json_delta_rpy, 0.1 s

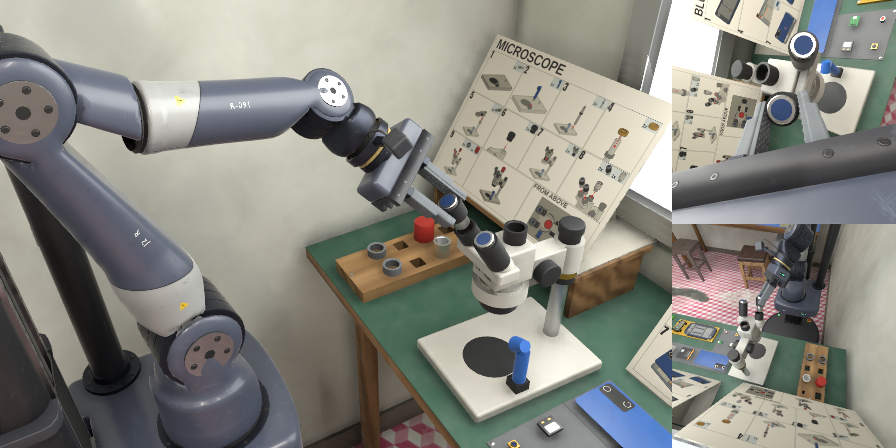R 418 -64 313, 62 -41 -66, -77 -47 -43, 30. Base. Camera -2 -611 766, 34 75 -57, 89 -45 -6

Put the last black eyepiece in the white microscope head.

{"arm": {"position": {"x": 1.2, "y": -0.5, "z": -2.1}, "grip": 0.01}}
